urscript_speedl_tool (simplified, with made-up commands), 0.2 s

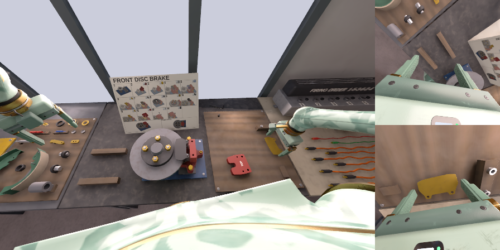R 446 571 297, -1 100 -1, -12 1 99, 110. L -439 356 227, 0 100 0, 72 0 69, 89. Base. Head -12 54. Camera 601, 0 81 59, 100 0 0

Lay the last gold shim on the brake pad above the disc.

right: speedl(in_tool([-0.005, 0.003, 0.042, 0.00, 0.00, 0.00]), a=5)
right: rq_move(0)
left: speedl(in_tool([0.000, 0.000, 0.000, 0.00, 0.00, 0.00]), a=5)
left: rq_move(48)
set_base([0.000, 0.000, 0.00])
set_head([0.00, 0.00])
